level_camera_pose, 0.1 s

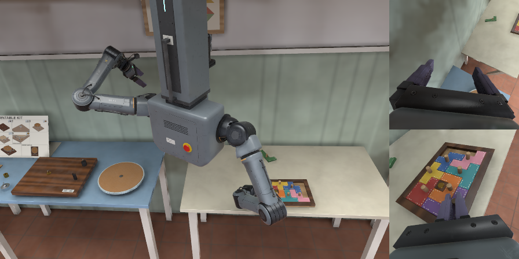R 358 1289 1233, 68 61 40, 50 0 -86, 13. L -355 733 1683, 51 77 39, 26 29 -92, 94. Base. Camera 1333, -3 55 83, 100 6 0
R590822558568561540550500414013 L411683671551577539526529408094 B500500500

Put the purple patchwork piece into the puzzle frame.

R589822558568562539550500414023
